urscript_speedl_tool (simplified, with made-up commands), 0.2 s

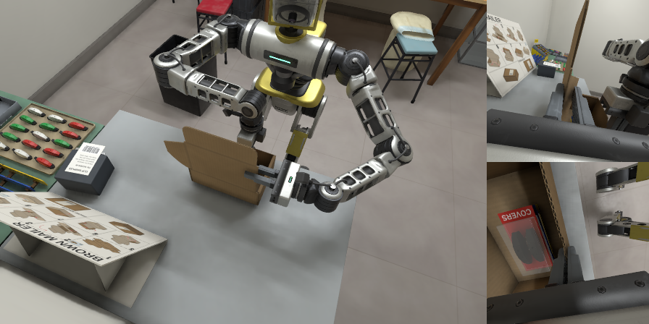R 36 768 568, -1 100 -1, 37 1 93, 3. L 33 649 411, -93 0 36, 36 -3 93, 15. Base. Camera 1630, 2 83 56, 100 -2 0

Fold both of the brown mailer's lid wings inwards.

right: speedl(in_tool([0.000, -0.002, -0.001, 0.00, 0.00, -0.03]), a=5)
right: rq_move(184)
left: speedl(in_tool([-0.001, 0.003, 0.004, 0.00, 0.00, 0.00]), a=5)
left: rq_move(254)
set_base([0.000, 0.000, 0.00])
